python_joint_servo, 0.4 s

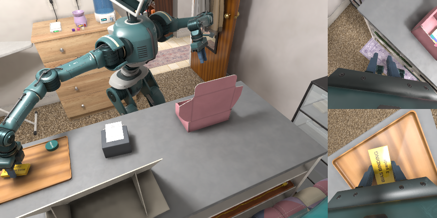R joints 92 105 -107 42 87 -76 76, 64 -840 28, -18 -15 -97, -68 73 1, 48. L joints 87 59 -71 138 79 -97 76, 373 199 161, 37 0 -93, 0 -100 0, 26. Torso joints 365. Base. Camera 895 -859 805, -47 59 -66, 80 60 -3
right.servo_j([1.612, 1.833, -1.875, 0.734, 1.525, -1.334, 1.324])
right.gripper.move(0.048)
left.servo_j([1.520, 1.027, -1.243, 2.413, 1.387, -1.702, 1.334])
left.gripper.move(0.026)
torso.move(0.365)
base.move(0.000, 0.000, 0.000)

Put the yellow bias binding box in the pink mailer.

right.servo_j([1.512, 1.934, -1.550, 0.957, 1.375, -1.517, 1.380])
right.gripper.move(0.038)
left.servo_j([1.520, 1.028, -1.242, 2.414, 1.387, -1.701, 1.333])
